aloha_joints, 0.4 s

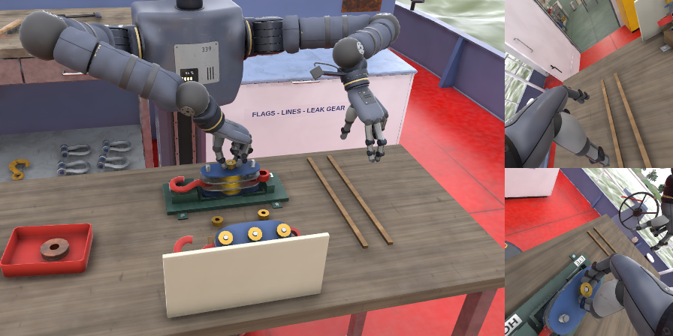R joints 118 28 -122 110 -42 37 132, 419 -2 94, 0 0 -100, -17 99 0, 19, tips 15 29 124, 24 63 125, 6 62 125, -10 43 55, -22 42 51. L joints 106 69 -97 122 65 -75 64, 511 292 143, 2 0 -100, -99 -13 -2, 96, tips 16 12 123, 24 -106 124, 7 -106 126, -10 -40 66, -21 -39 60. Torso joints 639. Base. Camera 1387 -341 734, -78 32 -54, 35 93 4
[1.854, 1.212, -1.701, 2.137, 1.140, -1.312, 1.120, 1.00, 0.016, 0.012, 0.123, 0.024, -0.106, 0.124, 0.007, -0.106, 0.126, -0.010, -0.040, 0.066, -0.021, -0.039, 0.060, 2.054, 0.496, -2.127, 1.918, -0.734, 0.637, 2.303, 0.20, 0.015, 0.029, 0.124, 0.024, 0.063, 0.125, 0.006, 0.062, 0.125, -0.010, 0.043, 0.055, -0.022, 0.042, 0.051, 0.639, 0.000, 0.000, 0.000]

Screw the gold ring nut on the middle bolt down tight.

[1.854, 1.211, -1.701, 2.135, 1.140, -1.311, 1.120, 1.00, 0.015, 0.012, 0.123, 0.024, -0.106, 0.124, 0.007, -0.106, 0.126, -0.010, -0.040, 0.066, -0.021, -0.039, 0.059, 1.958, 0.481, -2.024, 1.818, -0.696, 0.839, 2.067, 0.29, 0.015, 0.024, 0.124, 0.024, 0.069, 0.126, 0.006, 0.067, 0.125, -0.010, 0.043, 0.055, -0.022, 0.042, 0.051, 0.638, 0.000, 0.000, 0.000]
